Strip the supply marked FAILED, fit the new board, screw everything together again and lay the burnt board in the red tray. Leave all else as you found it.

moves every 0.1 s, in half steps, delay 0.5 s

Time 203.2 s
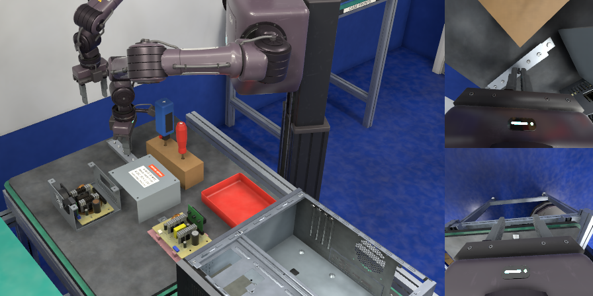C537 R399772672500600500579500562061e447669719 L430788622500600500489500401008e459678567

L502506500
L500514500502502502500
L502514500
L502510498
L502508498
L502506498
hold
L502502500
hold
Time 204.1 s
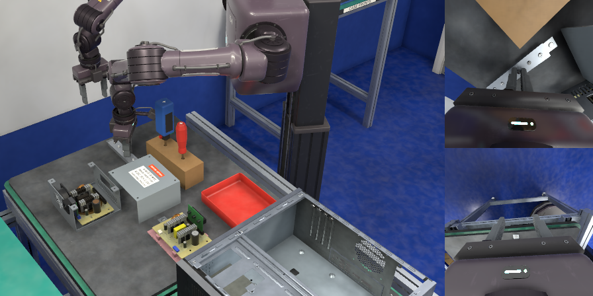C537 R399772672500600500579500562061e447669719 L430791622500600500488500401008e459679567

hold
hold
L502498498
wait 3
L502498500500500500510
L502500500500500500509
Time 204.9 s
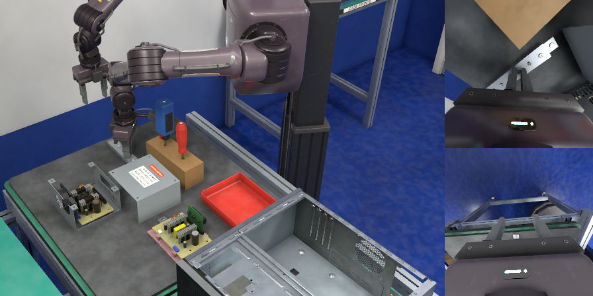C537 R399773672500600500579500562061e447669718 L430792622500600500488500401008e459680567

hold
hold
hold
hold
L502498498
L502488498
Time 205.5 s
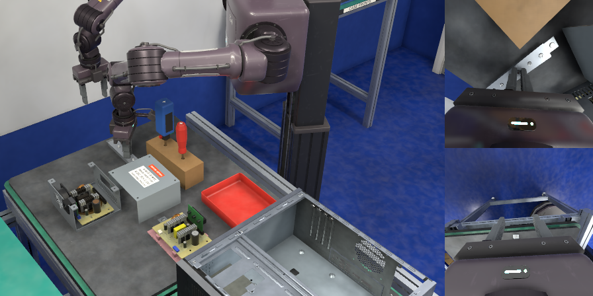C537 R399772672500600500579500562061e447668719 L430792622500600500488500401009e459680567

L502474498
L500456494500498500500
L496440486500494500540
L484432468500488500540
L473432448500480500540
L463442431500474500540
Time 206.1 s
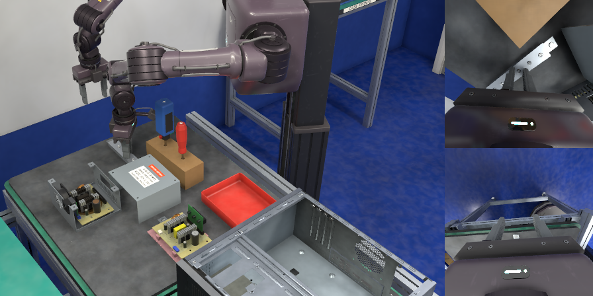C537 R399773672500600500579500562061e447669719 L430789622500600500488500401017e459678567

L457454421500470500540
L453468415500468500537
L451478413500466500500
L451486413500466500500e510496480
L451490413500466500500
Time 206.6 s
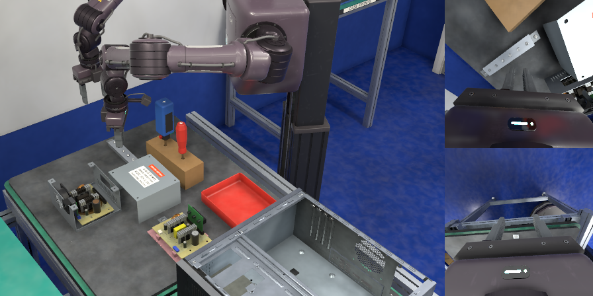C537 R399772672500600500579500562061e447669719 L424773612499600500503500400029e463669557

L451494413500466500500
L451502413500466500500
L453506417500468500500
L459508425498472500500
L469510444498478500500
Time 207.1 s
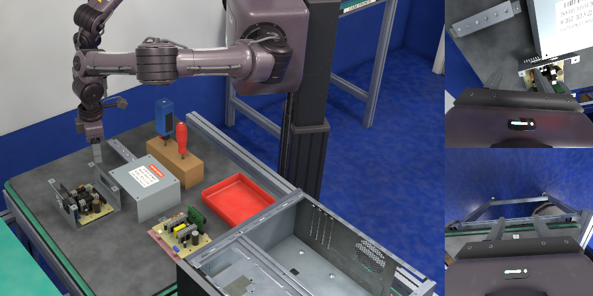C537 R399773672500600500579500562061e447669719 L410767588500600501534501406066e467667548

L481510466500486502500
L492508482500492502500
hold
hold
hold
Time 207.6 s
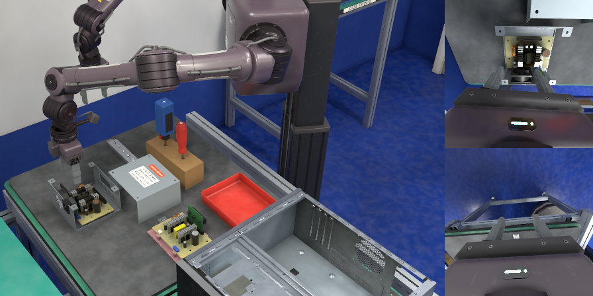C537 R399772672500600500579500562061e447669719 L398769567500600500559500419066e466672548

hold
hold
hold
hold
hold
L504498502
